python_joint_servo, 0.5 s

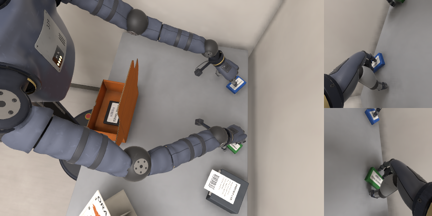R joints 54 17 -71 42 51 -29 -17, 714 -163 816, 23 -25 -94, 74 67 0, 47, tips 15 4 124, 15 89 125, 6 44 74, -10 40 67, -21 39 60. L joints 47 4 -30 35 32 -35 -39, 734 141 827, 26 23 -94, -73 68 -4, 54, tips 15 -2 125, 12 -97 125, 6 -43 74, -10 -40 66, -21 -39 60. Torso joints 800. Base. Camera 390 -415 1732, 3 41 -91, 100 -2 2
right.servo_j([0.944, 0.289, -1.231, 0.740, 0.887, -0.512, -0.300])
right.gripper.move(0.047)
right.move_thumb(0.015, 0.004, 0.124)
right.move_index(0.015, 0.089, 0.125)
right.move_middle(0.006, 0.044, 0.074)
right.move_ring(-0.010, 0.040, 0.067)
right.move_little(-0.021, 0.039, 0.060)
left.servo_j([0.824, 0.076, -0.529, 0.618, 0.550, -0.615, -0.688])
left.gripper.move(0.054)
left.move_thumb(0.015, -0.002, 0.125)
left.move_index(0.012, -0.097, 0.125)
left.move_middle(0.006, -0.043, 0.074)
left.move_ring(-0.010, -0.040, 0.066)
left.move_little(-0.021, -0.039, 0.060)
torso.move(0.800)
base.move(0.000, 0.000, 0.000)

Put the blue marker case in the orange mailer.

right.servo_j([0.950, 0.277, -1.230, 0.714, 0.908, -0.508, -0.325])
right.gripper.move(0.038)
right.move_thumb(0.015, 0.013, 0.124)
right.move_index(0.015, 0.080, 0.125)
right.move_ring(-0.010, 0.040, 0.066)
right.move_little(-0.021, 0.040, 0.060)
left.servo_j([0.838, 0.071, -0.535, 0.589, 0.547, -0.641, -0.690])
left.gripper.move(0.037)
left.move_thumb(0.015, -0.001, 0.125)
left.move_index(0.020, -0.083, 0.127)
